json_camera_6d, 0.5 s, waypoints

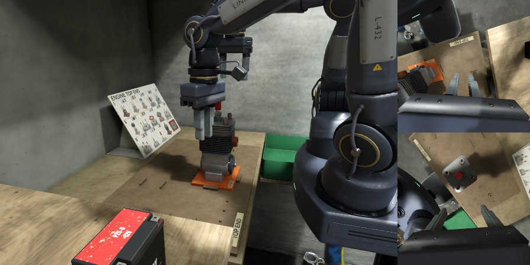R 117 -192 857, 1 95 31, -68 -22 70, 81. L 12 2 608, 1 95 31, -63 25 -74, 21. Base. Camera 1242, -1 -95 -31
{"right": {"position": [0.117, -0.192, 0.857], "rotation": [-0.732, 0.222, -0.645, -0.682, -0.222, 0.697], "gripper": 0.081}, "left": {"position": [0.012, 0.002, 0.608], "rotation": [0.778, 0.188, -0.600, -0.628, 0.246, -0.738], "gripper": 0.021}, "base": [0.000, 0.000, 0.000]}

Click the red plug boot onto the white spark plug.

{"right": {"position": [0.171, -0.207, 0.914], "rotation": [-0.738, 0.218, -0.639, -0.675, -0.218, 0.705], "gripper": 0.110}, "left": {"position": [0.012, 0.002, 0.608], "rotation": [0.778, 0.187, -0.600, -0.629, 0.242, -0.739], "gripper": 0.021}, "base": [0.000, 0.000, 0.000]}
